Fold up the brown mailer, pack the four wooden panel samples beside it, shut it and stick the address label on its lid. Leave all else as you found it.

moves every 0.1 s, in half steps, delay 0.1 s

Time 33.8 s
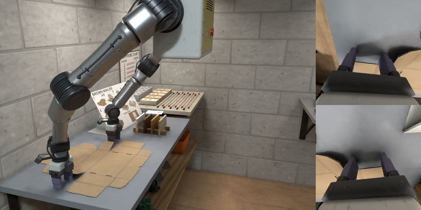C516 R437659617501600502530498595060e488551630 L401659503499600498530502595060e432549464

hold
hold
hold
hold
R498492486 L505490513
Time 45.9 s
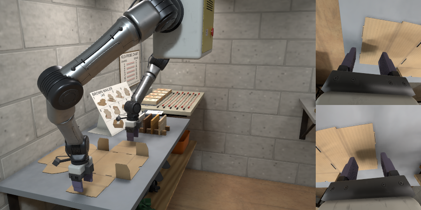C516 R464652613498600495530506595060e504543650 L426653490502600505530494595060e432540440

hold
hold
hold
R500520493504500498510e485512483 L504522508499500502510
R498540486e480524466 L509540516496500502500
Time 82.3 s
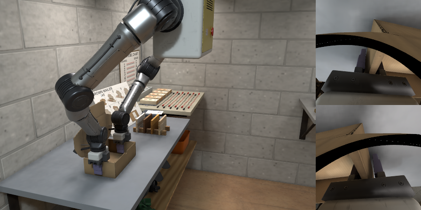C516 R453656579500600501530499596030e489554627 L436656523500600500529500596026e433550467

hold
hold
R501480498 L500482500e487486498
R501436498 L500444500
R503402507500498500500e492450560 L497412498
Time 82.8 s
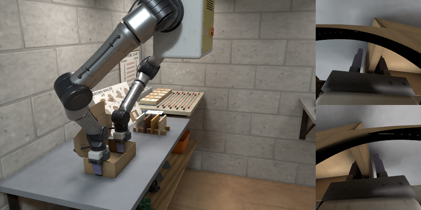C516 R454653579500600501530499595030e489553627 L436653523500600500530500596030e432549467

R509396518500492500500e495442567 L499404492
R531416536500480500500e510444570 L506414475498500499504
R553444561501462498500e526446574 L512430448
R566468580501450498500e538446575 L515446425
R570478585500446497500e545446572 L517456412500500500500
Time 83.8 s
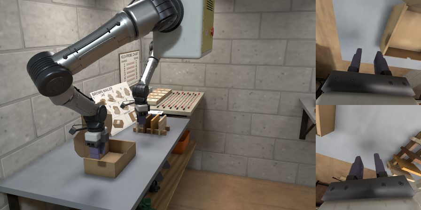C516 R481626613500600501459499591030e508523665 L440626504500600500530500595034e426531441

R564498591501448498500e589468540
R559502594501448498500e585468532
R556506595500448500500e582470526
R556506598500448500500e576468521
R559506597501448498500e569470516
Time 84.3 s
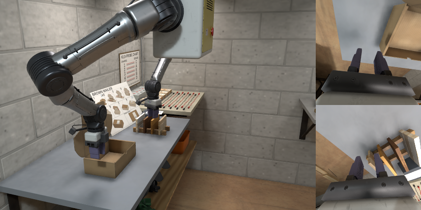C516 R497626638500600501422499563030e530514673 L440626504500600500530500595034e426530441

R557504596501448498500e564470513
R557504596500448500500e560474508
R543504574500460500500e543478505
R523502538500480500500
R503502507500494500500
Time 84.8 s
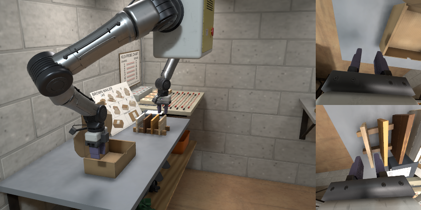C516 R509627658500600501405500531030e542509675 L440626504500600500530500595034e426531441

hold
hold
R500500500
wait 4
R498500499
R498500496
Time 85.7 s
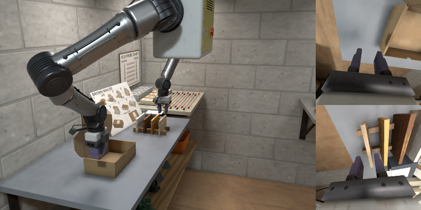C516 R509627657500600501405500530030e542509675 L440626504500600499530500596034e426531441

hold
R500500500
hold
R500506503
R499542502
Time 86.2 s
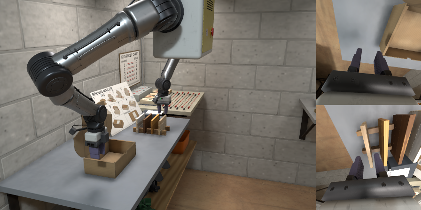C516 R509628657500600501405500530030e542509675 L440626504500600499530500595034e426531441

R499574502500498500500
R498570499
R500542500
R500518503
L500500500
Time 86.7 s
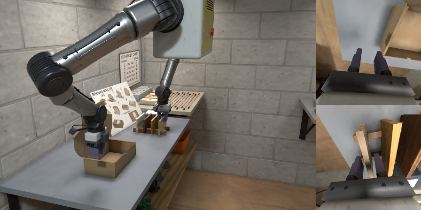C516 R508641658500600501404500529030e535519672 L440626504500600499530501595034e426531441

hold
R500498500500500500470
hold
R500500500
hold
hold
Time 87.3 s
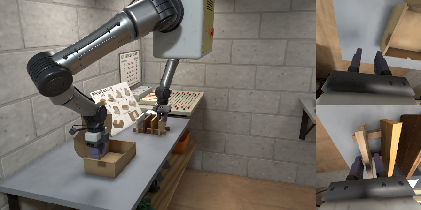C516 R508641658500600501404500529028e535519672 L440626504500600499530500595034e426531440

hold
hold
hold
R500492500
R500456497
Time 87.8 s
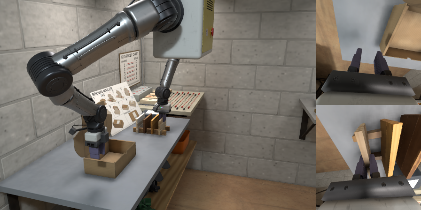C516 R508640657500600501404500529010e535518672 L440626504500600499530501596034e426531440

R497418491
R491402472
R482410449
R465432427500500503500
R453454416501500508500
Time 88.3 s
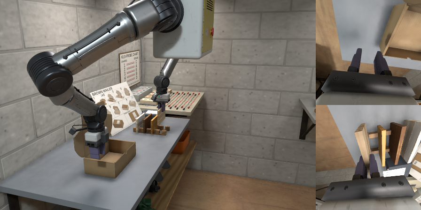C516 R505619648499600502404499530010e544507676 L440626504500600500530500595034e426531441

R441476413502500514500e460524494
R435492411504500515500
R429500414505498518500
R430502412505498518500
R431502413505500518500
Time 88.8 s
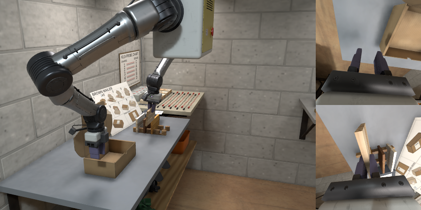C516 R489616628487599505405486529010e534514674 L440626504500600499530501596034e426531441

R430502415505500518500
R430502415505500518500e429556462
R430502415505500518500e426554456
R430502412505498518500e428554450
R431502413506498516500e432554443
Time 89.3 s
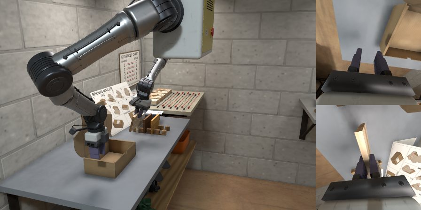C516 R469617603470595510409469527010e512531662 L440626504500600499530501596034e426530441

R433504414506500516500e433554439
R436504414505500518500e439552433
R441510410505500518500e442552426
R446514406504500515500e444550420
R451518402504500515500e450550414
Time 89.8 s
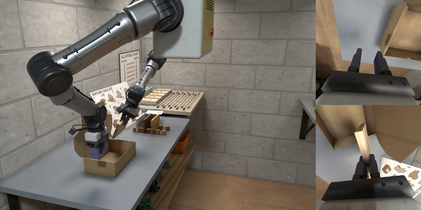C516 R453619580457589514415454525010e496545644 L440626504500600499530501596034e426531441

R454518402504500515500e455546410
R457518401504500515500
R459518408504498512500
R475512441501498508500
hold
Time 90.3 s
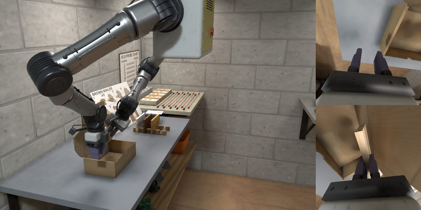C516 R442624557447583517420444523010e487555622 L440626504500600499530501596034e426531441

hold
hold
hold
hold
R492532494
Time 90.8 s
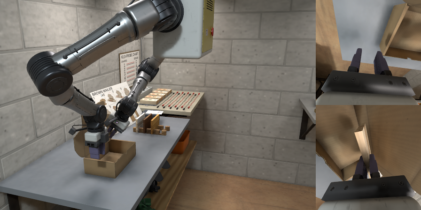C516 R442624557446583517421444523010e487555622 L440626504500600499530501595034e426531441

R483564486502502501500
R480578479500502503500e499526446
R482574480500500503500e499522446
R486564492e504518456
R492550497500500500518e506514470
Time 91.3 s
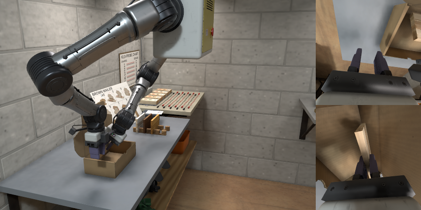C516 R438640554445582518422442523010e487560612 L440626504500600499530501596034e426531440

R497528500
hold
R502504501
hold
hold
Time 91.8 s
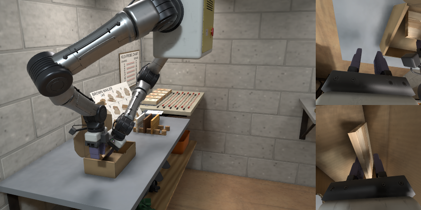C516 R438645554445582518422443524028e488562608 L440626504500600499530500595034e426531441

R500500500498500499514
R504510498497500491500
R509520497495500482519
R508528496493500475500
R506532499491500474515
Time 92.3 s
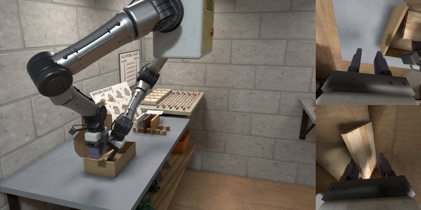C516 R439648553452587516417450525055e488562608 L440626504500600499530501596034e426531440

R500534500492500477500
R502532501494500481500
R506526499496500488500
R509518497
R515510496499500494500
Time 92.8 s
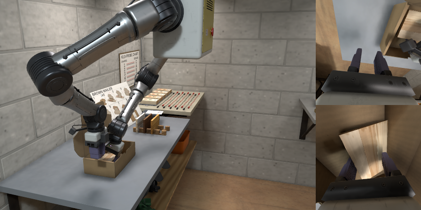C516 R439656553467594511410466527065e487562604 L439626504500600499530500595034e426531441

R523500494499500492464
R528462495499500492500e494486533
R525420503497500493500e488472560
R518396523497500493500e488460580
R523402540499500492500e497460585
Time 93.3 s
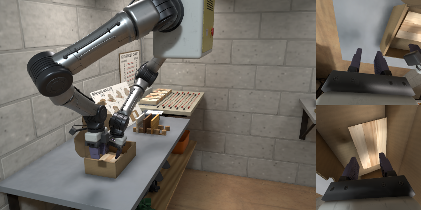C516 R445645553473596509408472528049e486560610 L440626504500600500530500595034e426531440

R533420562499500492500e508458593
R533438582497500493500e520458597
R537458597497500493500e535458597
R544474601499500492500e544458591
R548486602499500492500e551460584
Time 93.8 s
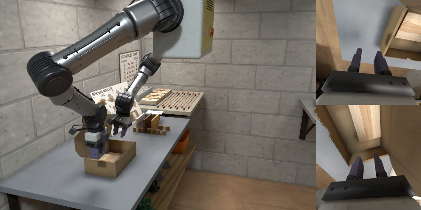C516 R455628574481598507406479528029e492547639 L440626504500600500530500595034e426530440

R548492602497502493500e556460580
R548496602499502494500e558458574
R548496602499500494500
R548496602497500493500
R548496602499500492500
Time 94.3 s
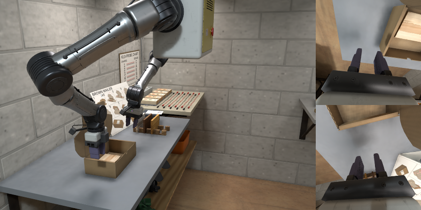C516 R466626598485599505405484529029e504538655 L440626504500600500530500596034e426531440

R550498600499500492500
R548500602497500493500
R548502602497500493500
R547504601499500494500e550452533
R547506601499500494500
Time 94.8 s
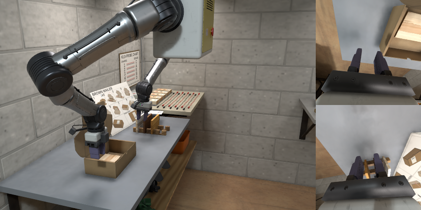C516 R480626627492600503405492529029e523524669 L440626504500600500530500595034e426530441

R548506602499500492500
R550508600499500492500
R547506601499500494500
R547506601499500494500
R546506595497500493500
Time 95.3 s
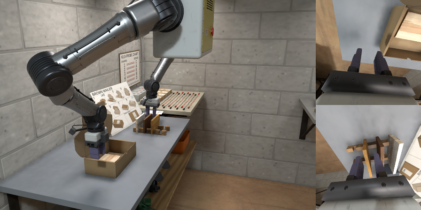C516 R493628653498600502404498529029e534514674 L440626504500600500530500596034e426530441

R528504561
hold
hold
hold
hold
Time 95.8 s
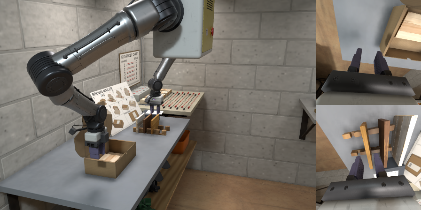C516 R496629661500600501404500529029e536512674 L440626504500600499530500596034e426530441

R500536500
R500568500500502500500e460544484
R500564497
R498538499
R500516503
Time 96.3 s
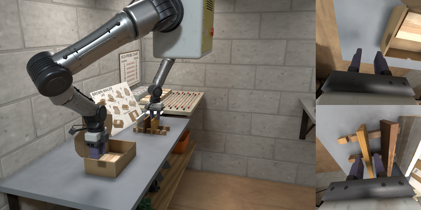C516 R496640661500600501405500530029e530520671 L440626504500600499530501596034e426531440

hold
hold
R500500500500500500470
hold
hold
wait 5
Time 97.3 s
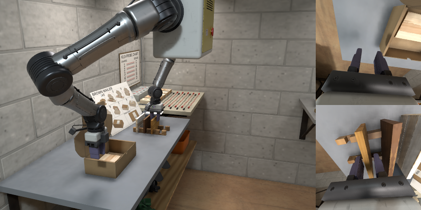C516 R496641661500600501405500530020e530521671 L440626504500600499530500595034e426531441

hold
hold
R500492500
R500458497
R497418491
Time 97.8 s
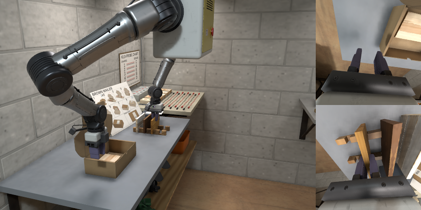C516 R496640661500600501405500530010e531518672 L440626504500600499530501596034e426531440

R491404474
R484412450500500500500
R473432427500500503500
R462450418503500507500
R454474409504500512500
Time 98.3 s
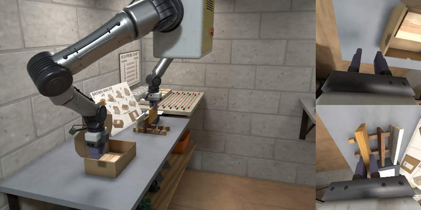C516 R492618650498600502405498530010e537510675 L440626504500600500530500596034e426531441

R449492406504498515500e455534488
R447502405505498518500e444542483
R446502406505500518500
R446502406505500518500
R449502406505500518500
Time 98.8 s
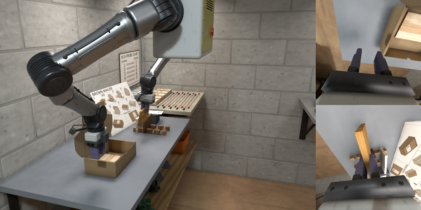C516 R478617626484599506406483529010e525521670 L440626504500600499530501596034e426531441

R446502406505500518500
R446502406505500518500
R446502406505498518500e438556449
R448504407505498518500e438554445
R448504407506498519500e440556439
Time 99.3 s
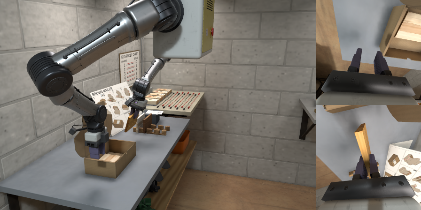C516 R464617601469594510410467527010e509535659 L440626504500600499530501596034e426530441

R449506406505500518500e443556431
R453510404504500515500e445554425
R453514406504500515500e448550420
R454516405504500515500
R457518404504500515500
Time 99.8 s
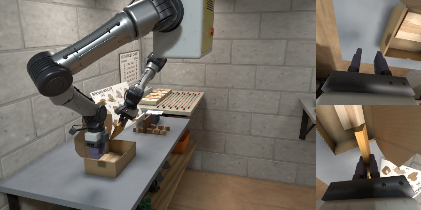C516 R451620577455588515416453525010e495549639 L440626504500600499530501596034e426530441

R457520404504500515500
R460518411504500512500e464534412
R474510443501498508500
hold
hold
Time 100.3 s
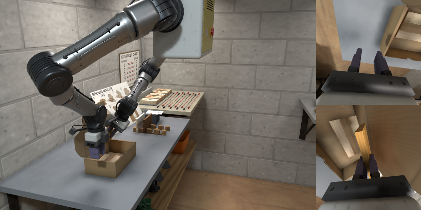C516 R442624556446583517421444524010e489556622 L439626504500600499530501596034e426531440

R500500503
R498504496
R491526492502500501500
R488550486
R484564481
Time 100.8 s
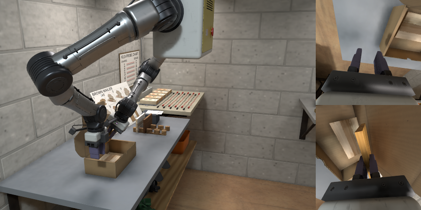C516 R441628556446582517421443523010e489558619 L440626504500600500530500595034e426531441

R484564481500498503500
R488556489
R495546497500500500518e501510474
R499526502e498502486
hold
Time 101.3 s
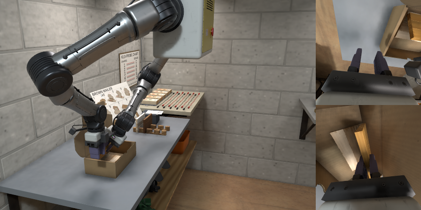C516 R438642553445582517422442523010e489562610 L440626504500600499530501596034e426530441

hold
hold
hold
R499500502498500499514
R503510500497500491500
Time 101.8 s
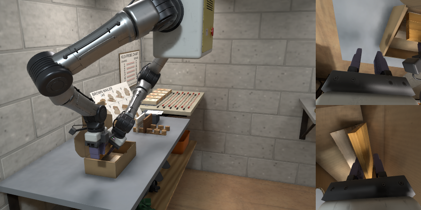C516 R438643553445582517421443523032e489562610 L440626504500600499530500595034e426531441

R508520499495500482519
R508528496493500475500
R507532497491500474515
R502534501493500475500
R500532500494500481500
